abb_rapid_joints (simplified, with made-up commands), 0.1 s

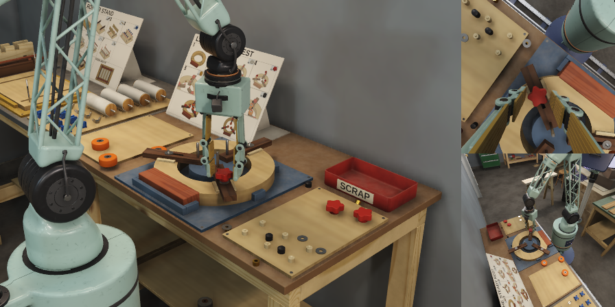R joints 101 8 139 0 32 -41, -53 -421 93, 0 0 -100, 87 49 0, 58. Torso joints 10. Camera -1154 538 827, 67 -60 -43, -67 -74 -1
MoveAbsJ [101.2,8.4,139.4,0.1,32.2,-40.9], v10, fine, tool0;
g_MoveTo 58.3;
Set_torso [10.0];

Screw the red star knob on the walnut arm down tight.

MoveAbsJ [101.2,8.5,139.3,0.1,32.2,-60.9], v10, fine, tool0;
